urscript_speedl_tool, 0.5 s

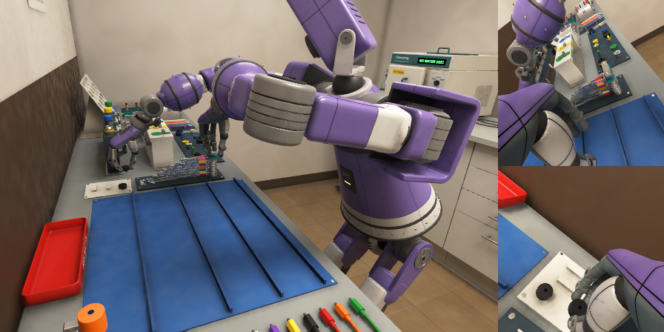R -402 403 976, 0 100 0, -89 0 -46, 18, tips 15 30 124, 24 63 125, 6 63 125, -10 42 57. L -84 285 836, 0 100 0, 61 0 -79, 31, tips 15 -24 125, 24 -70 126, 7 -70 126, -10 -41 66. Base. Camera 462, 1 37 93, 100 -3 0

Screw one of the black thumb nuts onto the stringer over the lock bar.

speedl(in_tool([0.021, -0.209, -0.083, 0.00, 0.00, -0.68]), a=5) # right
rq_move(248) # right
set_thumb([0.000, 0.000, 0.000]) # right
set_index([0.000, 0.000, 0.000]) # right
set_middle([0.000, 0.000, 0.000]) # right
set_ring([0.000, 0.002, -0.002]) # right
speedl(in_tool([0.000, 0.000, 0.000, 0.00, 0.00, 0.00]), a=5) # left
rq_move(171) # left
set_thumb([0.000, 0.000, 0.000]) # left
set_index([0.000, 0.000, 0.000]) # left
set_middle([0.000, 0.000, 0.000]) # left
set_ring([0.000, 0.000, 0.000]) # left
set_base([0.000, 0.000, 0.000])
